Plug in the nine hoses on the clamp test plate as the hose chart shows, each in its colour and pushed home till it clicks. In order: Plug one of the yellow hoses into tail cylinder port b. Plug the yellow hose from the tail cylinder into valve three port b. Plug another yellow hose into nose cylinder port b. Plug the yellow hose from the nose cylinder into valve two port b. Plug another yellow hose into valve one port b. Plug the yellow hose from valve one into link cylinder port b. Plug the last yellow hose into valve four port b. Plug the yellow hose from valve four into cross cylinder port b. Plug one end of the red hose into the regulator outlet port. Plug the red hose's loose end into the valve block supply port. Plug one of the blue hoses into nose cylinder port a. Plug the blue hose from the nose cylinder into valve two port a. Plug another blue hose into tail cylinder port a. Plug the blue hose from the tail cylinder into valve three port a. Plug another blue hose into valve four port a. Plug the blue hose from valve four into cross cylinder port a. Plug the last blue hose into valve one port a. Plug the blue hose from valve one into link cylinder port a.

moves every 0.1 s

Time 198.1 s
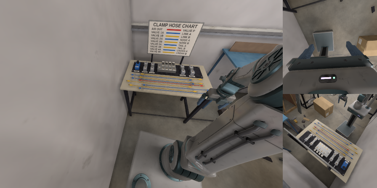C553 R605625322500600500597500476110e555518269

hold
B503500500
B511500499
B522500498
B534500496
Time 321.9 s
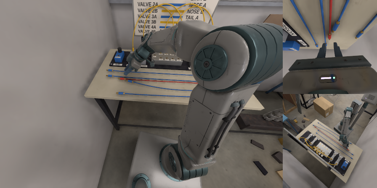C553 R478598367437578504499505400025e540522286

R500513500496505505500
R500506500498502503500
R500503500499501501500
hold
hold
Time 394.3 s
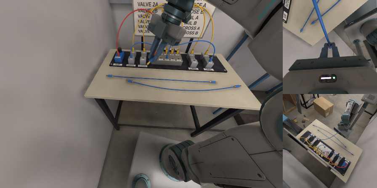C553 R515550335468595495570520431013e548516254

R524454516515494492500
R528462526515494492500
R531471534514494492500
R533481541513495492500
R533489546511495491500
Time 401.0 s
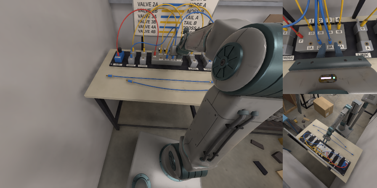C553 R562588403506569572600497495028e546520280

R498479479490491492500
R499480480489490490500
R502483481489489490500
R504487483488489490500
R508490483488489490500
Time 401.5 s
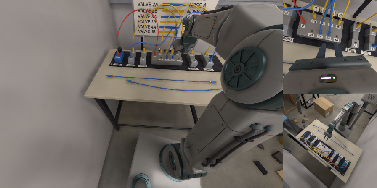C553 R563579393508581558596479516028e547518274

R512492483488489490500
R516494482488489490500
R521497482488489490500
R525500481489489490500
R528502481489489490500
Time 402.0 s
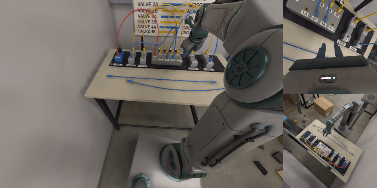C553 R572577384513590543587469539028e548518273

R528503481488490490500
R528503483488490490497
R527504484488489490497
R527504484488489490500
R526503484489489489500
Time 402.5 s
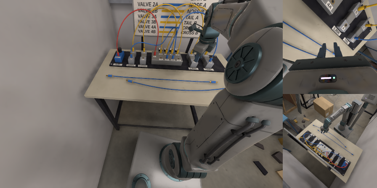C553 R587578375523594526570466563025e549519275

R527503484489489489500
R527503484488489490500
R526505485488490490500
R524506485489490490500
R522509486489489490500
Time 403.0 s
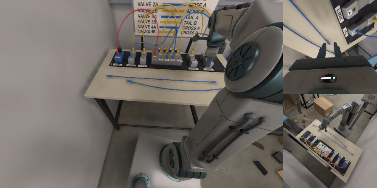C553 R602581365538592511547471583025e550519277

R520511488488489490500
R517514490488489489500
R514516492489489489500
R511518493489489490500
R509520495488490490500
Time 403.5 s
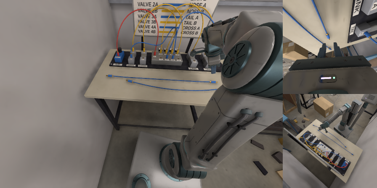C553 R610590360554584501524484596025e550520279

R506523497489490490500
R504525498489489490500
R502522498491491492500e494504511
R501516500493494494500
R500510500496496496500
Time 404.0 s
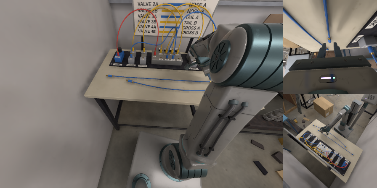C553 R611600360566575496507499600025e548521285

R501505499
hold
R500501500499500500500
hold
hold
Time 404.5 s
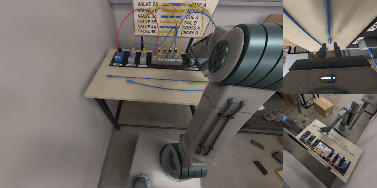C553 R611601360567574496506500600025e548521286

hold
hold
R508502500
R516504499500501500500
R522506499
R521508499501501500500
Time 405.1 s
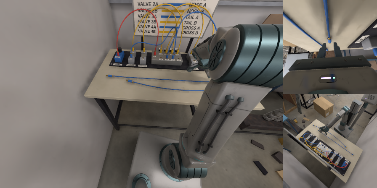C553 R618603359567574495507500600025e549522288

R515512499
R508515499500501499495
R503515500
R501514500500500500500
R500509500
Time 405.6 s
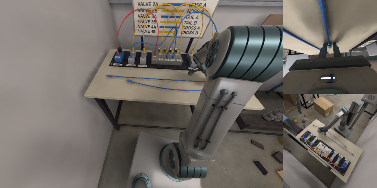C553 R622610359567574495508499600020e551524292

hold
R500504499500500500497
hold
R500504501500500501483
hold
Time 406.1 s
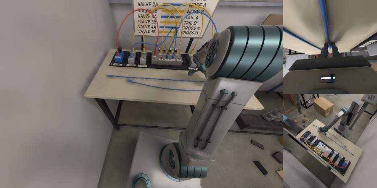C553 R621610359567574495508500600014e551524293

hold
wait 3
R500494501501500501500
R499484502503502503500
R498474502506506505500
R496471503509508508500
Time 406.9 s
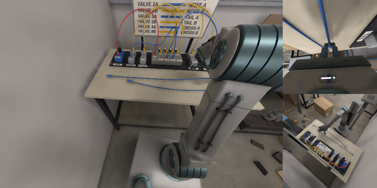C553 R621602360563578496514494599013e551523289

R495470504511510509500
R496469504511511510500
R495471505511510510500
R495472505511510510500
R493475506511510510500
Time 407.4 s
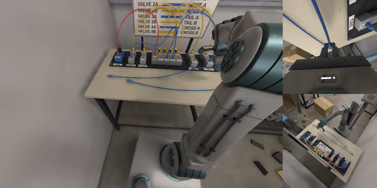C553 R618587362548588503535478591013e553521283

R491478509511511510500
R488481511511511509500
R486484512511510509500
R484487514511510510500
R482490516511510510500
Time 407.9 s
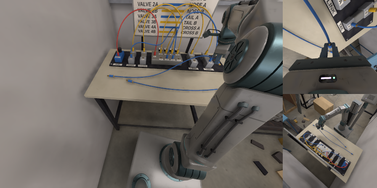C553 R611578369533593514557469576013e553520282

R479494519512510510500
R478496520512510510500
R477497521511510510500
R476499522511511510500
R475500522511511509500
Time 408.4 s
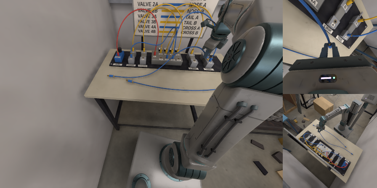C553 R598576380520594529576467556013e553521282

R476500521511510509500
R476500521512510510500
R476500522512510510500
R476500522512510510500
R476500522511510510500
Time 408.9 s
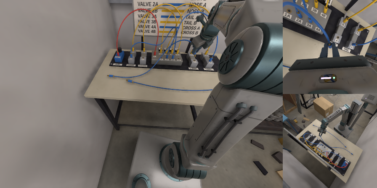C553 R585576392511588545590472533013e551520282

R475500523511511510500
R474501525511511509500
R477503524512510509500
R482506521512510510500
R489510519512510510500
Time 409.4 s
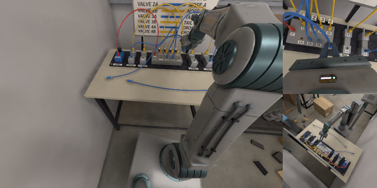C553 R574578404507578562598484509013e549521284

R494514517511510509500
R497518514511510509500
R500520511510509508500
R502517506507507506500
R501511502504504504500
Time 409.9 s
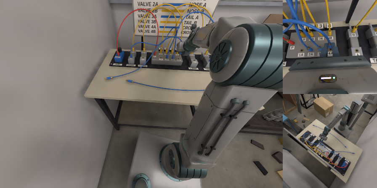C553 R573587410507568573600498492013e549522286

R500505500503502502500
R500502500
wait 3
R500500500
hold
hold
R501505500
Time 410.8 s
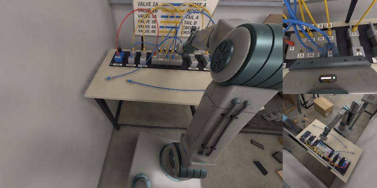C553 R573588410507567574600499491013e549522286

R502510500
R501510500
R500508499
R500507499
R500507500
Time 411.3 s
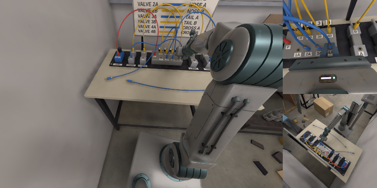C553 R574593410507567574600499491013e550522287

R500504500500500501500
hold
hold
R500508501
R500513501
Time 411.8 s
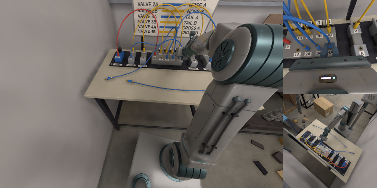C553 R574593410507566575600500491013e551522288

R500516502
R500517502
R500519502
R500518502
R500517501
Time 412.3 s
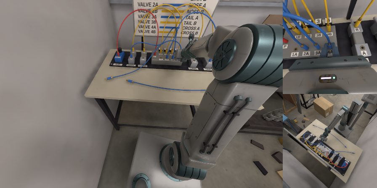C553 R574596411507565576600500491013e552523289

hold
R501517501
hold
R501516501
R501511501
R501506501
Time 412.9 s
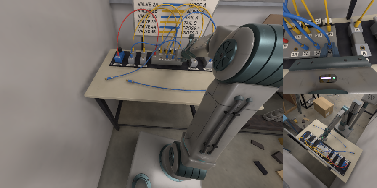C553 R574596411507565576600500491013e552522288

R501502500
R500498500
hold
hold
hold
hold
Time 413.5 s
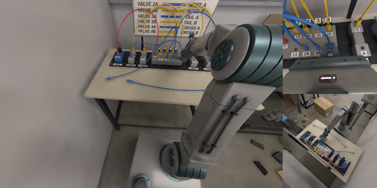C553 R574596410507567574600500491013e551523288

R500498499500500500515
hold
hold
hold
R499497496
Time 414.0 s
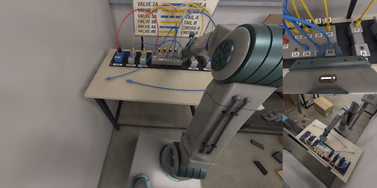C553 R574596410507567574600500491028e551522288

R499489489
R497480482499501501500
R495475478496502502500
R492469477493504505500
R490462475490507508500
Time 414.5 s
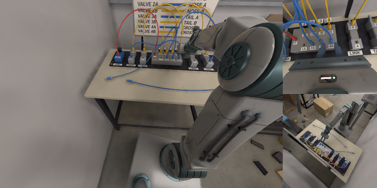C553 R572586402507570571599502489028e548519278

R487459475488509509500
R484461476487509509500
R479468478486509510500
R473476481486509510500
R465486485487508510500
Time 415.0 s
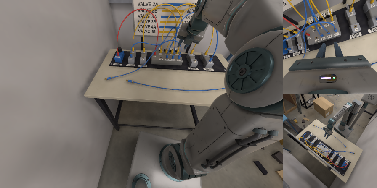C553 R561566389503586551594516469028e547518272

R458494488487508510500
R453501490486508510500
R449507492487508510500
R448510493487508510497
R448509492487509510500e486505518
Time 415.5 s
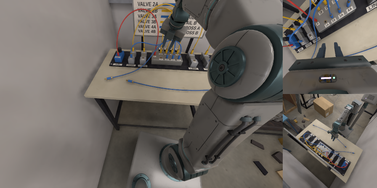C553 R536567384492595530584523450025e543519279

R447509493487508510500
R447509493487508510500
R449509493487508510500
R448509493487508510500
R448508493487508510500
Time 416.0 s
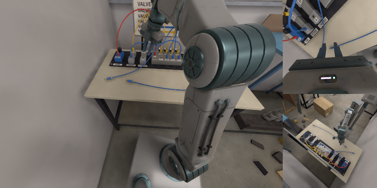C553 R508571380477597509570523432025e536523288

R448509493488509510500
R448509492488509510500
R450510492487508510500
R452514493487508510500
R456519493488508510500
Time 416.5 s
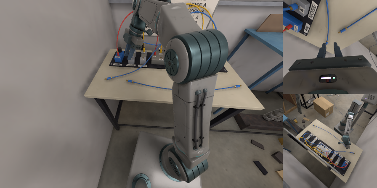C553 R483576377462592493556517419025e529528297

R461525493488509510500
R466531493487509510500
R471536493488508510500
R477538493489508510500
R483532495491507508500
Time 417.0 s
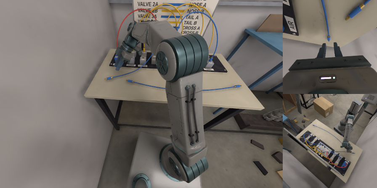C553 R462595372442579480538505408025e525532303

R489522497494504505500
R494512498496502503500
R498506499
hold
R500501499
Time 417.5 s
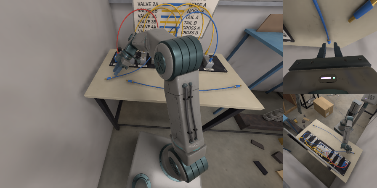C553 R459601371437575478534500406025e525534305

hold
R500500500
hold
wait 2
R492502498500501500500
R484503496
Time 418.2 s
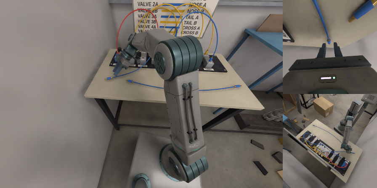C553 R458602371437575478533500406025e524534305

R477505494500501500500
R477508495e487503499
R483512496500501501500
R491514498500501501495
R498515499
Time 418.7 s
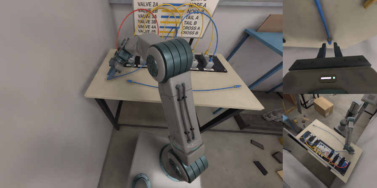C553 R448607369437574479532500405025e520536306

R499515500
R501509500
R501503500
R501503500500500499497
hold
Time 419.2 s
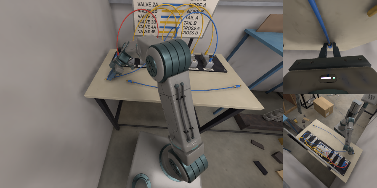C553 R448611369436574479532500405018e519536307

hold
R501503501500500499482
hold
hold
hold
R502491501501500499500
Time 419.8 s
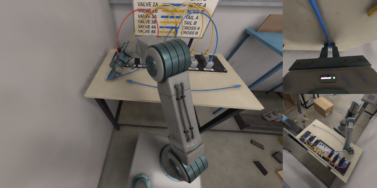C553 R448610369437574479532500405013e519536307

R504477500503498498500
R508460499506496495500
R512452498509494492500
R514448498511492492500
R515447499511492492500
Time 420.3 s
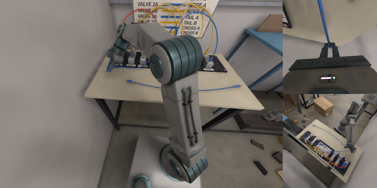C553 R453590369446582484540509409013e522531299

R516448499511493491500
R516448498511492491500
R516447497512492491500
R517448497512493492500
R518448496512493492500
